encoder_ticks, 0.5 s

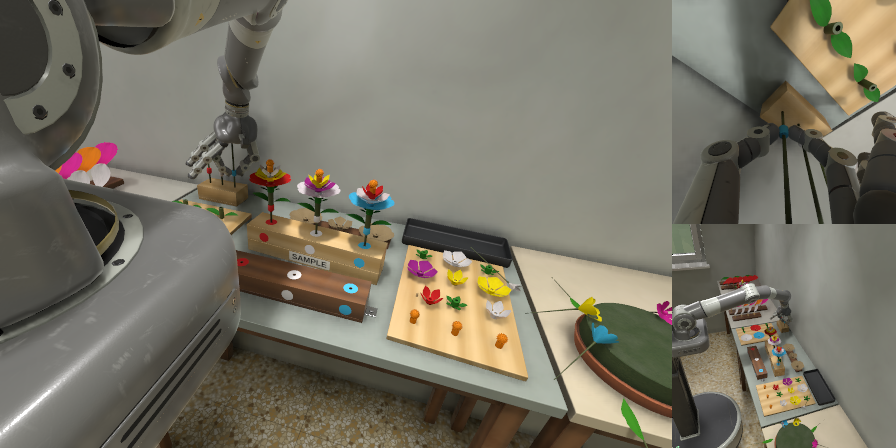R joints -2 73 39 56 -52 57 -111, 780 302 105, 14 21 -97, -66 75 7, 10, tips 0 -18 175, 30 115 164, 0 15 177, -30 115 164. Torso joints 840. Base. Camera -23 -204 451, 85 19 -49, 27 -96 8
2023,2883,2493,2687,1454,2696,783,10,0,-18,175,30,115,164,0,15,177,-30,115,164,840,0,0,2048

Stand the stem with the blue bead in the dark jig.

2052,2792,2506,2776,1462,2705,818,0,0,-11,173,30,100,174,0,5,174,-30,100,174,840,0,0,2048
